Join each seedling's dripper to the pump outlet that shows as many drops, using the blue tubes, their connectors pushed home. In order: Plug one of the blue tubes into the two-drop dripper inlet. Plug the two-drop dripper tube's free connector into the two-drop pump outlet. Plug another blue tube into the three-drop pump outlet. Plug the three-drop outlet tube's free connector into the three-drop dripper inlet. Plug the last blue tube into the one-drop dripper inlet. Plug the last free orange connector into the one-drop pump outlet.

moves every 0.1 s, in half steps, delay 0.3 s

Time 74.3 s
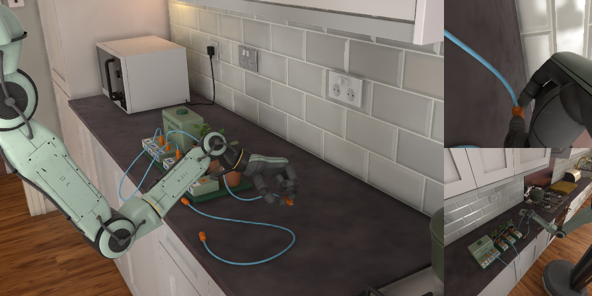C522 R536660549547575452579488560002t522540628i524569630m508553578r487550570e426647502

R443492535530522507500t502510496i502490495
R445492533528522506500t502512495
R445490533528522506500i501489494
R443490535529522505500t501510496i501490495
R442492536529520505500t501511495i502489494
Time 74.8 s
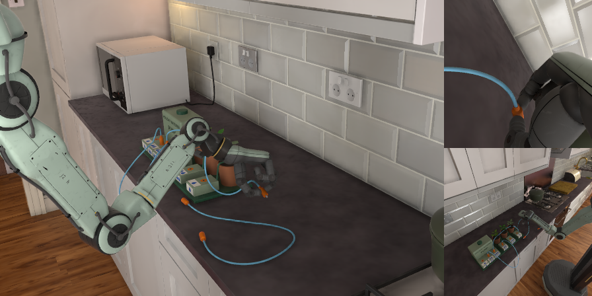C522 R520658559532589467591481537002t522540628i525569631m508554576r486551568e423647506

R440492535529520505500t501512494
R440492535529520505500t501511495i502490495
R442492533529522505500t501512495i502489494
R442492533531522506500t502512495
R442492533529520505500
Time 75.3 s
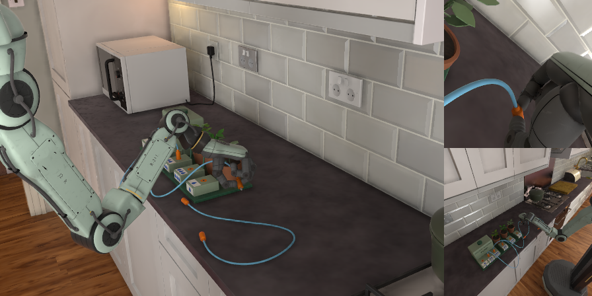C522 R504656570523596488597478512002t522540629i524569631m508554576r486551568e418648508

R440494532529520505500
R442494533529522505500t501510495i502490495
R443492535530522503500t501509496i502491496
R445492533529522502500t501508496i501492496
R446492534528522499500t501506497i501494497
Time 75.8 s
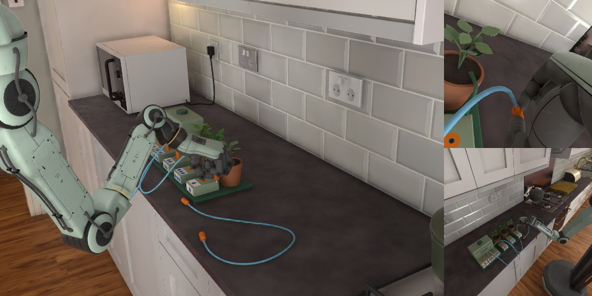C522 R486654581520597514597483483002t522540629i524569631m508554576r486551568e411649509

R445492536528522499500
R445490539530522497500
R445490546528520496500t501506498
R447492560525518497500
R454496570521516496500
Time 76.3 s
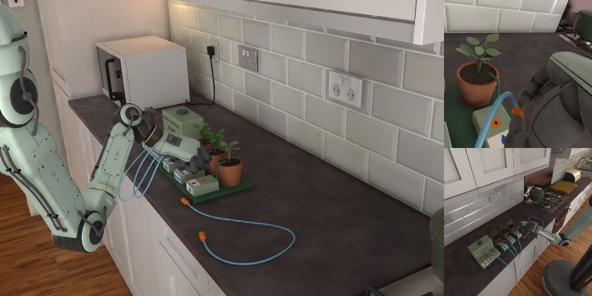C522 R472652591525591534592489461002t522540629i524569631m508554576r486551568e406650510

R476512557512512497500
R498528539506504499500t501507497
R507524520t501508496i501492496
R507512508502500501500t501509496
Rt501508496
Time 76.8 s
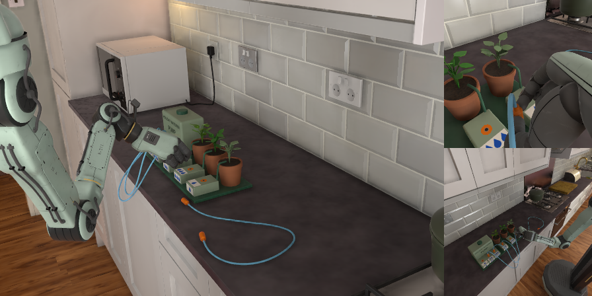C522 R460651607535581547583495445002t522540629i524569631m508554576r486551568e401647518

R500502500t501506497i501495497
hold
Rt501506498
hold
R502500501t501507497i501493497
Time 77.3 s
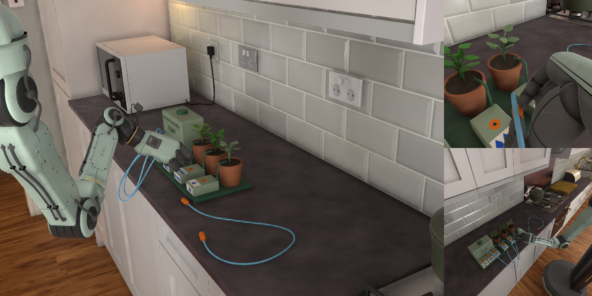C522 R461654610535581547583496445002t522540629i524569631m508554576r486551568e401646519

R505502506t501510495i502491495
R511506516i502490495
R519510527502498501500
R526514535t502511496
R524514531500500503500t502512495i502489494
R517516523t502514494i503487493
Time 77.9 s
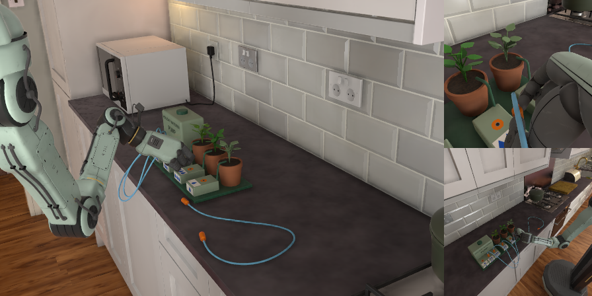C522 R462655611535581547583496445002t522540629i525569631m508554576r486551568e402646520

R510514513502502501500t502516492i503485491
R502514504502506501500t501511495i501489494r500501499
R497512500500518500500
R497510500500528500500
R497512500500526500500t502512494i501487493
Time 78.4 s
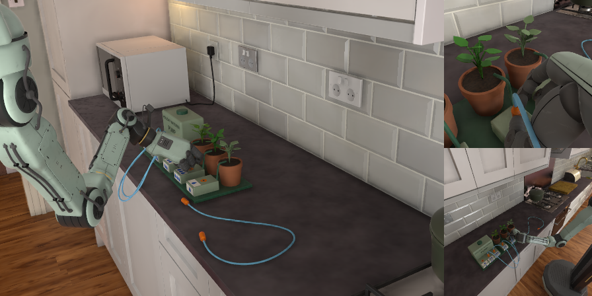C522 R468659619534581548583498444001t522541629i528569631m508554576r486551568e405642525

R497512500499518502500t502515493i502485492r500499501
Rt502517492i503483491
Rt502519491i504482490
Rt502521489i504480488
R502508501498500499500i504479487
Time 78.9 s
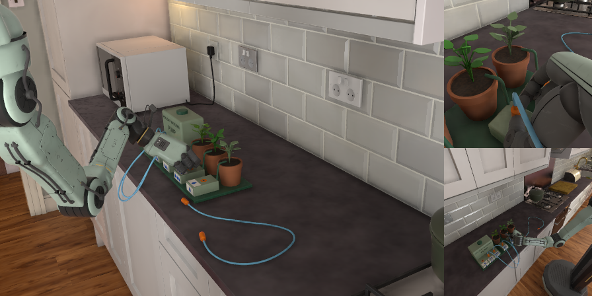C522 R468661618543581541571498430001t523541629i524569631m508554576r486552567e404638532

Rt503522488
hold
hold
R502504501500500503500
R500500500502500504500
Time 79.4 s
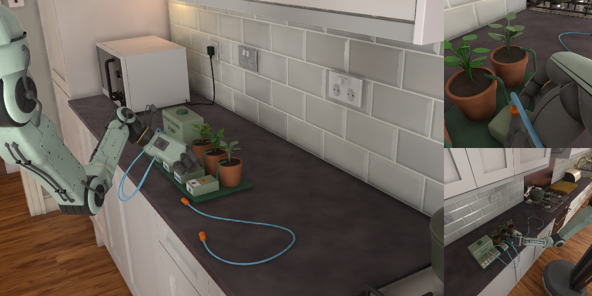C522 R468661618543581540570498429001t522541629i524568631m508554576r486551568e404638532

R497498500502498501500
R496498499500492500500
R497502498500480500500t502518490i504483489r500501499
R500504497500472500500t502514493i503486492m500501498r500501498
R502506497500476500500t501512494i502488493r500501499
R501506498500484500500t502515493i503486492m500500499
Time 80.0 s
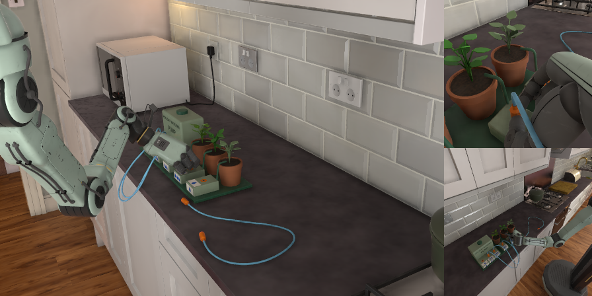C522 R467661618541581542572499431001t522541629i524568631m508554576r486551568e404639531

R500504500500492500500t502517492i503484491m500500501r500500501
R500504500t502519490i503482489
Rt502520489i502480487m500500501r500499501
R502504501500500500500t503522488i502479486
hold
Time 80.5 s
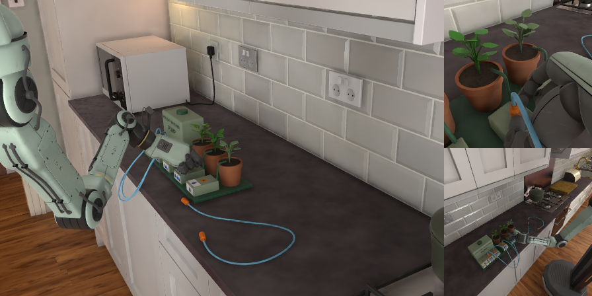C522 R467661618533581549583500445001t522541629i527568632m508554574r486553566e404643524

hold
hold
R501508498498492499500
R502512497498486499500
R502512497500490500500
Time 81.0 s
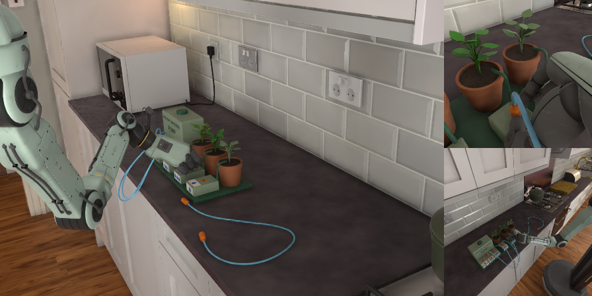C522 R467661618533581549584500445001t522541629i524568632m508554575r486552567e404643524

hold
R502510501499508502500
R502508501497514500500
R502508501498510499500
hold
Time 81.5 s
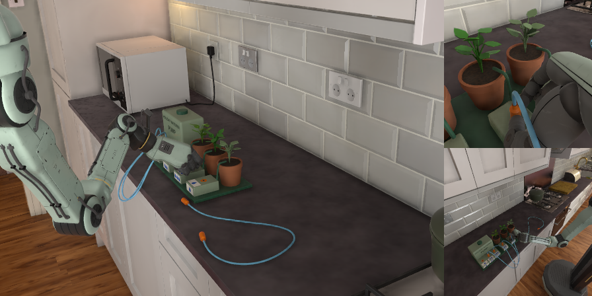C522 R467661618530580552587499451001t523541629i524568631m508554575r486552567e404645520

R503508500499494502500
R503508500499488502500
R503508500500490500500
hold
hold
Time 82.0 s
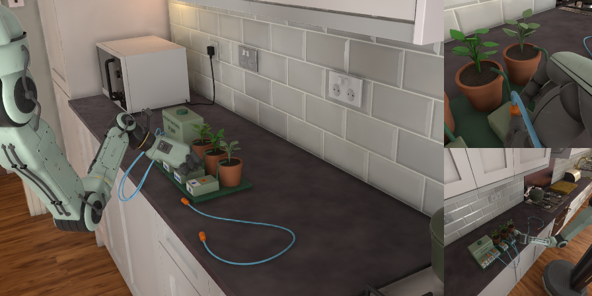C522 R467662618532581550585499448001t523541629i524568631m508554575r486552567e404644522

R501504498
R500500500t501516491i503485490m500499503r500499503
R502498504498502503500t500505497i501498496m500499507r500499506
R504494508496502505500t500496500i499507499m500498510r500496509
R504494508t500495500i497509499m500500507r500497508
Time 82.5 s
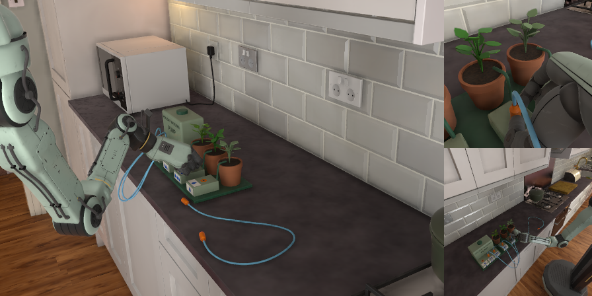C522 R467662618530580551587499452001t523541629i524568631m508554575r486552567e404645520

Rt500494500i498508500m500500507r500499506
Rt500497500i499503500
Rt500499500
hold
hold
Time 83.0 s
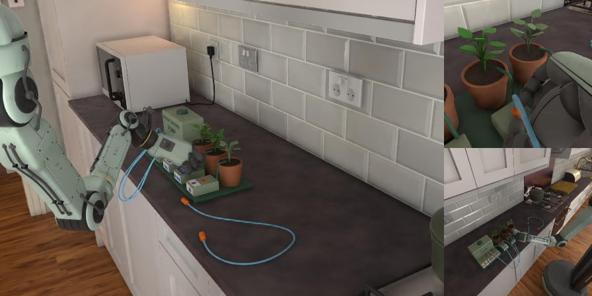C522 R467661619528582550587500451009t522537629i524577630m508553587r487548578e405644523

R499498502i500499500
R495498504
hold
R497498500
Rt500501500
hold
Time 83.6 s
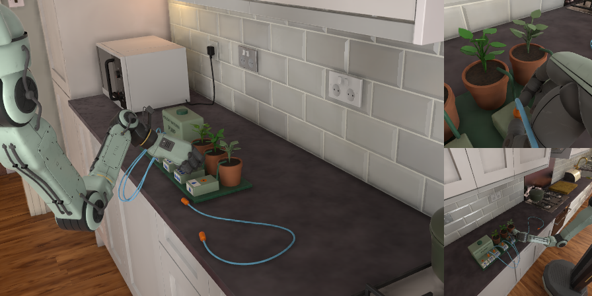C522 R467661619528582550587500451010t522535629i524577630m508553589r487548580e405644523

hold
R503504500
R503506500
hold
hold
R500500500
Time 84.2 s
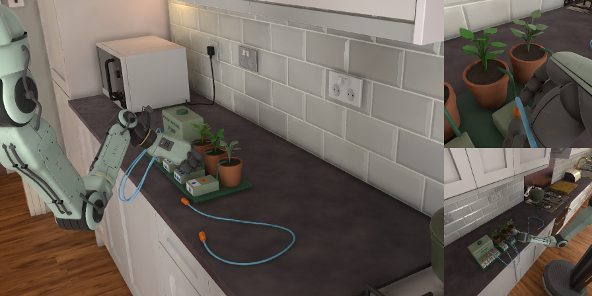C522 R467661619528582550587500451009t522536629i524577630m508553589r487548580e405644523

hold
Ri500499500
Rt500504500i500496500
hold
Ri500496500
Rt500497500i500496500
Ri501495500
Rt500498500i500499500
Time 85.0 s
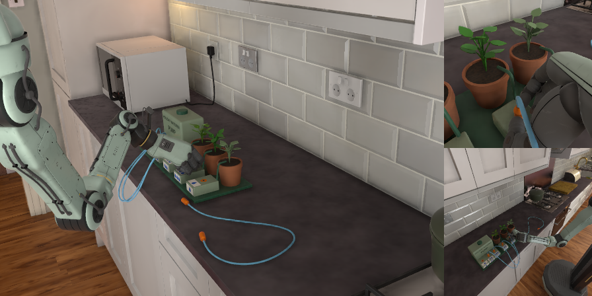C522 R467661619528582550587500451005t522539629i524573630m508553589r487548580e405644523

Rt501508497i501494497m500500499r500500499
Rt502517493i503487493m500500496r500500496
Rt503522489i504481488
Rm500500496r500500496
Rt502519491i502481488m500500496r500500497
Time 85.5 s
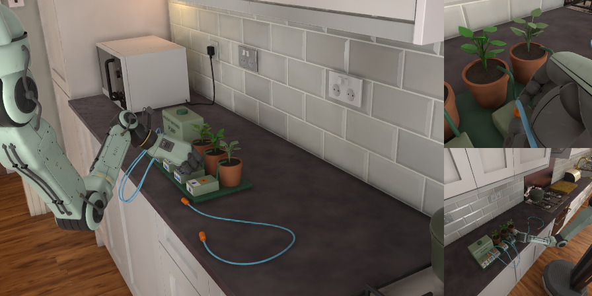C522 R467661619528582550587500451003t522539628i524570630m508553589r487548579e405644523

Rm500500496r500500497
Ri503480488m500500496r500501497
Rt503519490m500500496r500501497
R501502498
R500514500503500500500i503479487m500500497r500501497
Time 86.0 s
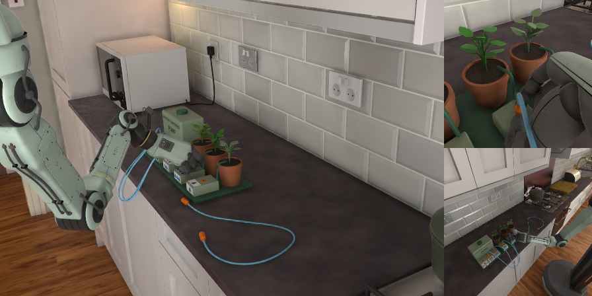C522 R467661619528582550587500451001t522542627i526570631m508553582r487548573e405644523

R500524500504500498500
R500528497t503519491m500501498r500501498
R498530496
hold
hold
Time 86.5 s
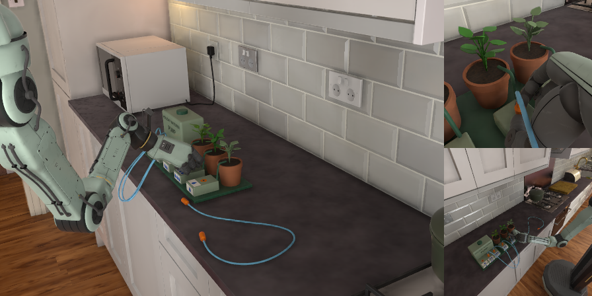C522 R467662620530580552587500451000t523542627i525569631m508553577r486550569e405644522

hold
Rr500501499
hold
hold
hold
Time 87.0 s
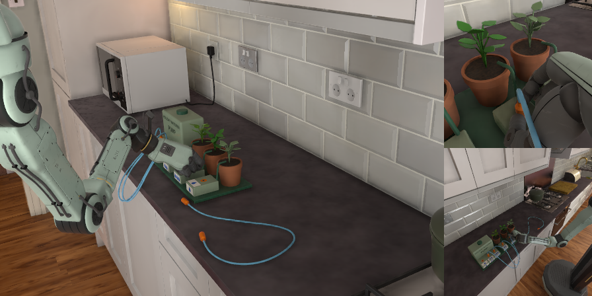C522 R467664620529580552587500451000t523542627i525569631m508554576r486551568e404644522

R498506496t502519491
R498500496t501513494i502486491m500499503r500499503
Rt500503499i500497497m500500507r500498506
R498500496t500495501i500506499m500497510r500497511
Rt499494502i499507500m500499506r500498510
Rt499494502i499506500m500500503
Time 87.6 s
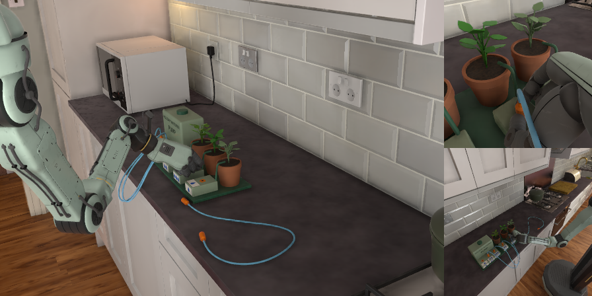C522 R467664620529581551587500451000t523542627i524569631m508553577r486551568e404644522

Rt500497501m500501504r500500502
R498500499t500497500i500502500m500500503
R496498492t500493500i500504500m500500503
R491494483500496500500t500489501i499507500
R481484465499488502500t500489501i499510500
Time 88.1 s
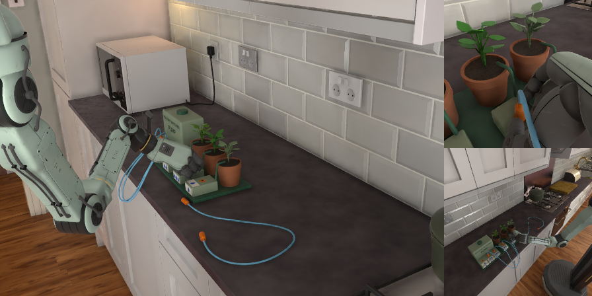C522 R467664619529581551587500451009t522536629i523577630m508552587r487548580e404645521

R475474453499482502500t499491503i498510503
R478468450498474503500t497492508i497510508
R485468453495468504500t496491513i498510513
R497472455495466504500t499492514i499507515
R505478451495466504500t502492510i500505509
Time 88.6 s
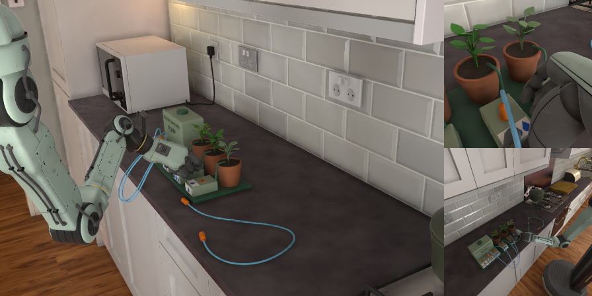C522 R463661612524581553591500458028t522523630i522588631m508552590r487548580e403648514

R510482447494466505500i500506505
R508484446496466505500
R506488446496466505500t500498501
R501492446495466504500
R496494446495466504500t498498500
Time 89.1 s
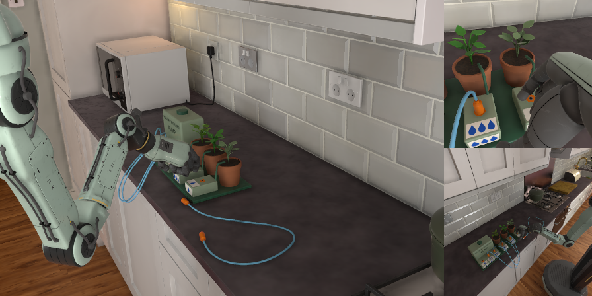C522 R461654599504585553599503488048t521510648i520602649m508552590r487548580e404653500

R494498445495466504500
R498500446494468505500t499500500
R506506446494468505500
R516510447494466505500
R520518450495468504500
